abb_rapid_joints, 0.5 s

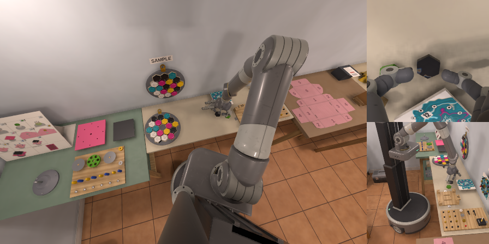R joints -5 48 3 109 -13 27 -73, 558 67 23, 0 0 -100, 18 98 0, 47, tips 0 -36 158, 30 124 157, 0 34 160, -30 125 157. Torso joints 830. Base. Head 19 64. Camera -1 176 877, 41 14 -90, 32 -95 0
MoveAbsJ [-4.8,47.8,3.4,109.2,-13.2,27.0,-73.5], vmax, fine, tool0;
g_MoveTo 46.5;
Set_thumb [0.0,-36.1,157.5];
Set_index [30.3,124.4,157.2];
Set_middle [0.0,33.7,160.5];
Set_ring [-30.3,124.6,156.9];
Set_torso [829.7];
Set_base [0.0,0.0,0.0];
Set_head [18.7,64.2];

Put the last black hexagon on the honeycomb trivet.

MoveAbsJ [-3.3,48.4,4.4,109.4,-12.6,25.7,-74.1], vmax, fine, tool0;
g_MoveTo 45.7;
Set_thumb [0.0,-34.8,157.6];
Set_index [30.3,124.6,157.6];
Set_middle [0.0,31.2,159.9];
Set_ring [-30.3,123.8,157.4];
Set_base [0.1,0.0,0.0];
Set_head [18.6,64.2];
